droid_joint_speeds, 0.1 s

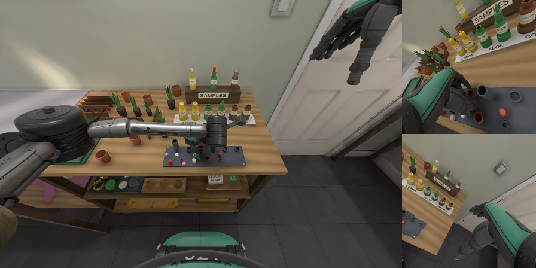R joints 90 70 -41 121 -98 103 -136, 425 -275 349, 0 -1 -100, 100 0 0, 96, tips 15 -12 123, 21 106 124, 4 106 125, -13 107 122, -28 104 102. L joints 82 19 -94 108 41 -104 117, 446 2 31, 0 0 -100, -86 -50 0, 19, tips 15 -23 125, 15 -71 126, 7 -43 74, -10 -40 66, -21 -39 59. Torso joints 253. Base. Head 0 42. Camera 133 0 463, 66 0 -75, 0 -100 0

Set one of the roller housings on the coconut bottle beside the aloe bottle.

[0.00, 0.00, 0.00, 0.00, 0.00, 0.00, 0.00, 0.00, 0.000, 0.000, 0.000, 0.000, 0.000, 0.000, 0.000, 0.000, 0.000, 0.000, 0.000, 0.000, 0.000, 0.000, 0.000, 0.00, 0.00, 0.00, 0.00, 0.00, 0.00, 0.00, 0.81, 0.000, 0.000, 0.000, 0.000, 0.000, 0.000, 0.000, 0.000, 0.000, 0.000, 0.000, 0.000, 0.000, 0.000, 0.000, 0.000, 0.000, 0.000, 0.00, 0.00, 0.00]
